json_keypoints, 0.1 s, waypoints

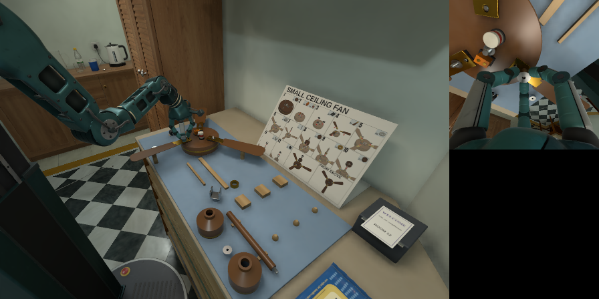R 299 402 91, 0 0 -100, -78 -63 0, 20, tips 0 -18 153, 16 9 152, -16 9 152. Base. Camera 441 -378 566, 3 81 -58, 100 -6 -2
{"arm": {"points": [299.7, 401.9, 211.0, 315.2, 414.5, 91.0, 283.8, 389.3, 91.0], "thumb": [0.0, -18.3, 152.6], "index": [15.8, 9.1, 151.9], "middle": [-16.1, 9.3, 152.4]}, "base": [0.0, 0.0, 0.000]}

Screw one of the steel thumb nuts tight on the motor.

{"arm": {"points": [299.9, 402.3, 209.6, 311.4, 403.0, 89.5, 287.9, 402.2, 89.6], "thumb": [0.0, 1.3, 142.1], "index": [-5.1, -3.4, 139.0], "middle": [6.7, -4.2, 137.6]}}
